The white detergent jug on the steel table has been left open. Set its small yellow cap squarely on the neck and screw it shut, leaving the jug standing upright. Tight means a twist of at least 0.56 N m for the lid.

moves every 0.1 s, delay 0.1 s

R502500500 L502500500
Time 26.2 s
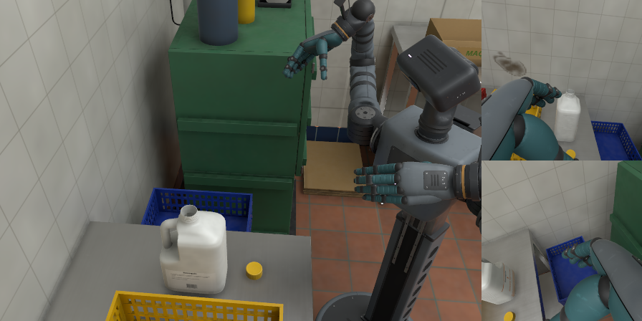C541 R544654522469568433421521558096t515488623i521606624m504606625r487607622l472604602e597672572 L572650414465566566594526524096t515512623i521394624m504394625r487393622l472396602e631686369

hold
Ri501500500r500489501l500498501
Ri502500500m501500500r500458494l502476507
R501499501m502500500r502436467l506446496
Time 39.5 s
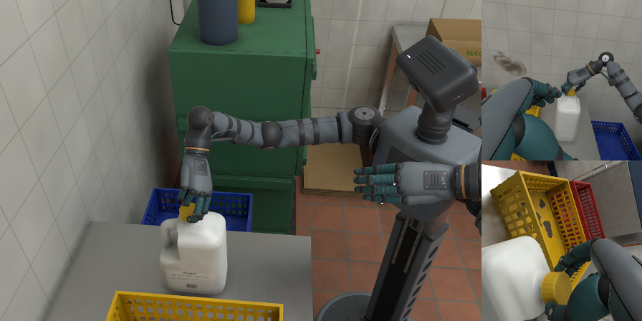C541 R469700439462591485533499406040t515519624i523574626m506575626r490543556l478542551e520690501 L572650414465566566594526524096t515512623i521394624m504394625r487393622l472396602e631686369

Rt503528492i499487497m500485495
Rt503531491i499486497m500484495
R502502500501501500500
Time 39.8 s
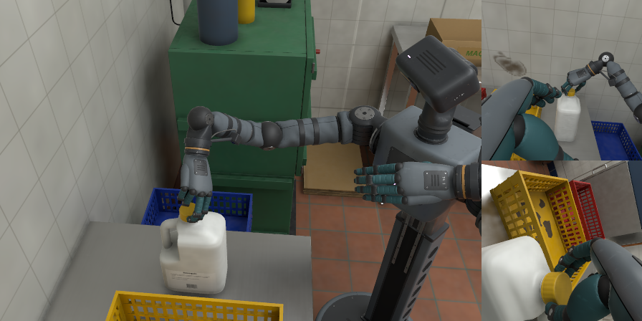C541 R469700439462591485533499406040t515519624i523574625m506575625r490543556l478542551e520690501 L572650414465566566594526524096t515512623i521394624m504394625r487393622l472396602e631686369

R502501500500507500500
R502501499500515500500t504531491
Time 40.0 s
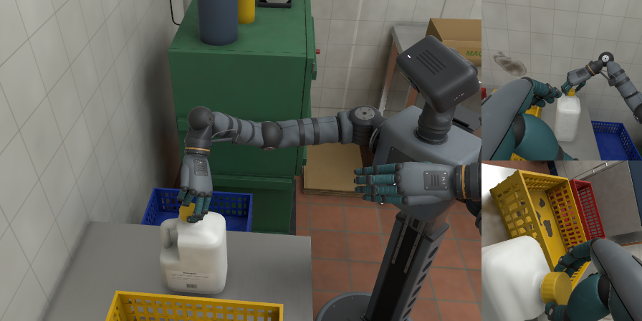C541 R469700439461591487529499404039t514519624i524573625m506575625r490543556l478542551e520691502 L572650414465566566594526524096t515512623i521394624m504394625r487393622l472396602e631686369

R502501498500523500500
R502501498500529500500
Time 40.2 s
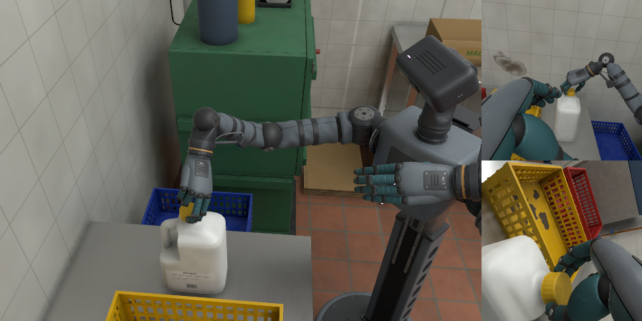C541 R469700439459591494513499401039t514519624i524573625m506575625r490543556l478542551e520693503 L572650414465566566594526524096t515512623i521394624m504394625r487393622l472396602e631686369

R502501497500532500500
R501501497500532500500
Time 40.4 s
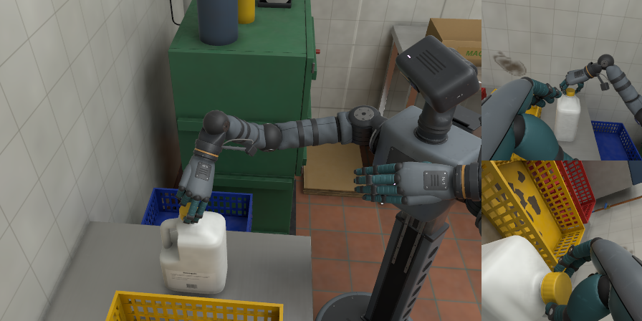C541 R469700439459591504489499401039t514519624i524573625m506575625r490543556l478542551e520694503 L572650414465566566594526524096t515512623i521394624m504394625r487393622l472396602e631686369

R501501497500532500500
R501501497500532500500
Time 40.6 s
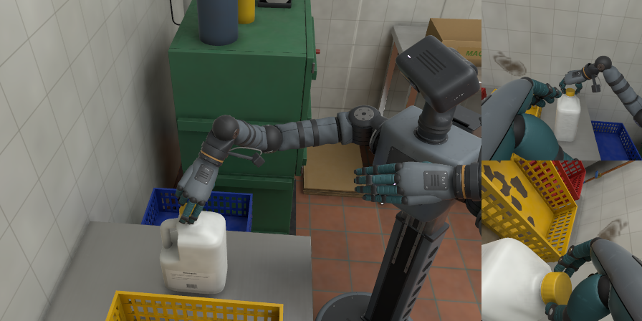C541 R469700438462591514465499406039t514519624i524573625m506575625r490543556l478542551e520694501 L572650414465566566594526524096t515512623i521394624m504394625r487393622l472396602e631686369

R500501497500532500500t505527493i498489498m499486496
R499501497500532500500t505525494m499487496
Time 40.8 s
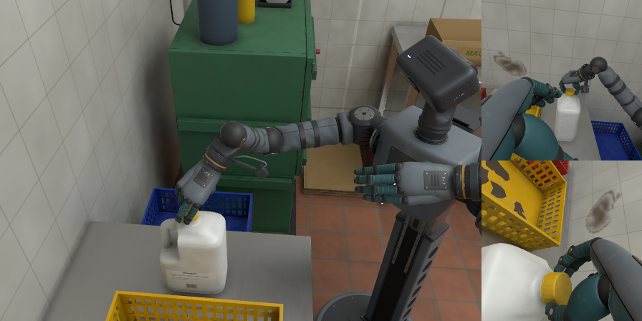C541 R469700438466591522444499417039t514519624i524573625m506575625r490543556l478542551e521693497 L572650414465566566594526524096t515512623i521394624m504394625r487393622l472396602e631686369

R499501497500532500500t505521495i499492498m500489496
R499501497500532500500t504516497i500494499m500492498
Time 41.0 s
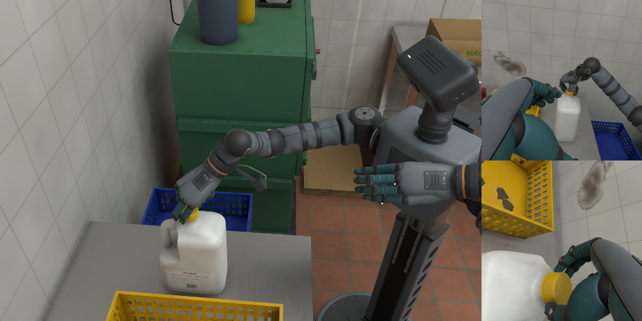C541 R469700438473591530425499433040t515519624i523574625m506574625r490543556l478542551e521691491 L572650414465566566594526524096t515512623i521394624m504394625r487393622l472396602e631686369

R498501498500532500500t503514497i500495499m500493498
R498500498500531501500t503510499i499498500m500495499
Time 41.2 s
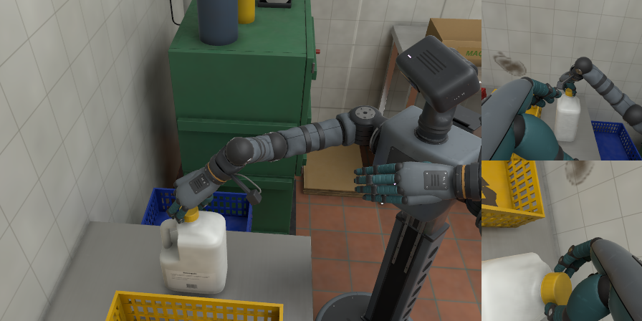C541 R469700438481592536412500453040t515518624i524573625m506574625r490543556l478542551e523688485 L572650414465566566594526524096t515512623i521394624m504394625r487393622l472396602e631686369

R498501499500531501500t503512498i499497499
R498501499500530500500t503511499i499497500
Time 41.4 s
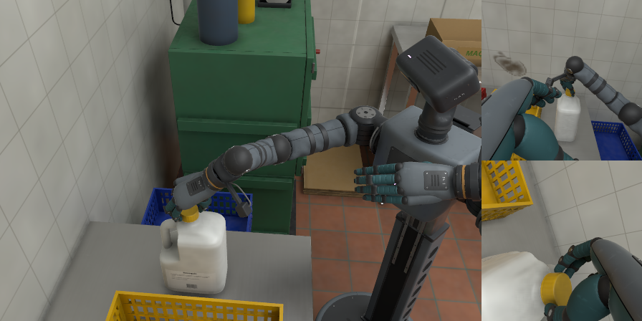C541 R468700437490591539403500475041t515517624i523574625m506574625r490543556l478542551e526685478 L572650414465566566594526524096t515512623i521394624m504394625r487393622l472396602e631686369

R499500500500524500500t501505500i500499500m500498500
R500500500500516501500t501500500i501500500m500501500
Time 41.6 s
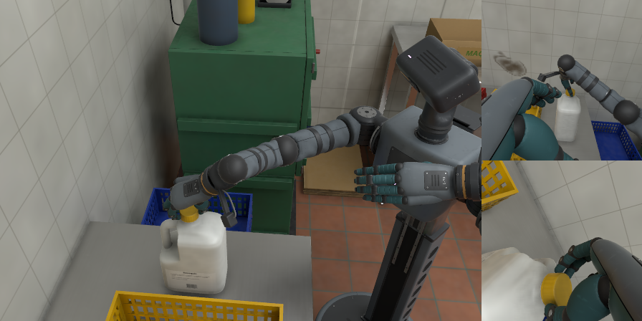C541 R468700437498591541400500495042t514517625i523574625m506574625r490543556l478542551e530679471 L572650414465566566594526524096t515512623i521394624m504394625r487393622l472396602e631686369

R501500501500508501500t500499500i501501500m500501500
Rt501499500i500502500m500502500
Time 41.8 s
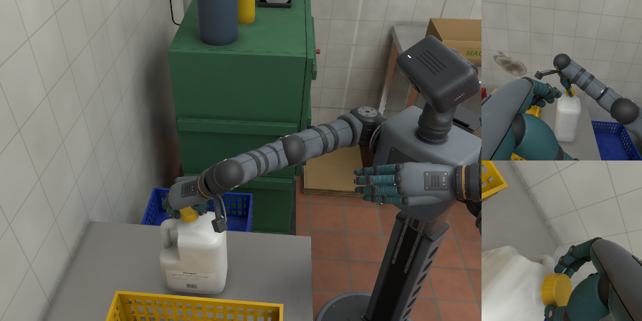C541 R468700437500591541400500502043t514516625i524574625m506576626r490543556l478542551e532677468 L572650414465566566594526524096t515512623i521394624m504394625r487393622l472396602e631686369

R502500502t501498500i500503500m500502500
Rt501495500i500506500m500505500r500499501l500500501
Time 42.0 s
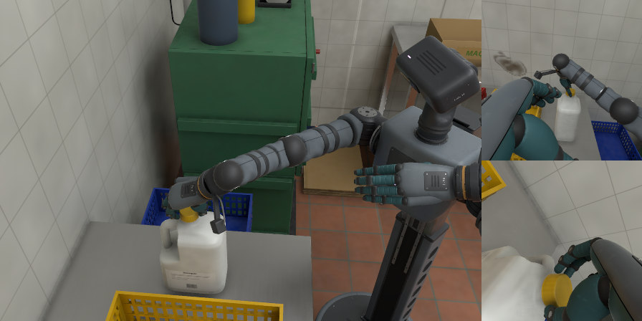C541 R468700437500591541400499502045t515516625i524575625m506577626r490543556l478542551e532677468 L572650414465566566594526524096t515512623i521394624m504394625r487393622l472396602e631686369

Ri500506500r500498504l500499504
Rt500497500r500499503l500499503
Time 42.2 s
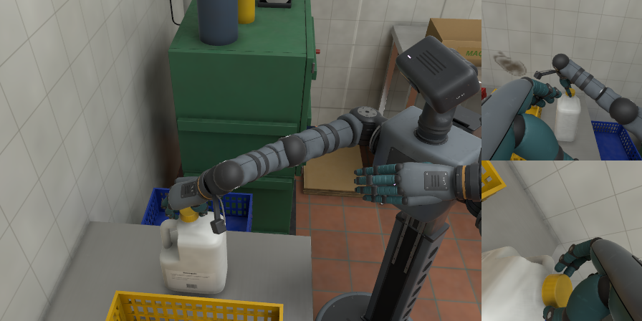C541 R468700437500591541400499502052t515512625i524579625m506580626r490542557l478541552e532677468 L572650414465566566594526524096t515512623i521394624m504394625r487393622l472396602e631686369

Rr500498506l501498505
R503501505t500501500r500499504l500500503
